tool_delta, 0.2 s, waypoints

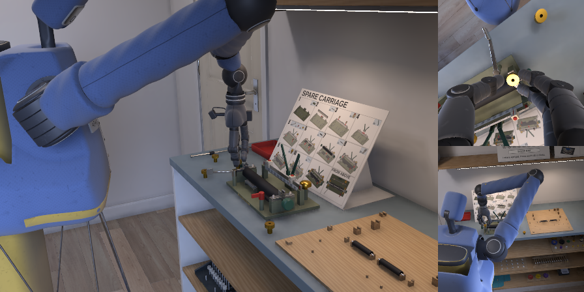R 36 500 1456, 0 100 1, 23 -1 97, 24, tips 0 -24 177, 15 23 178, -15 23 178. Base. Camera 597, -1 30 95, 100 5 0

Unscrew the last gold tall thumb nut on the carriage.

R502500502500500549491t500505500i500495500m500495500 B500500500
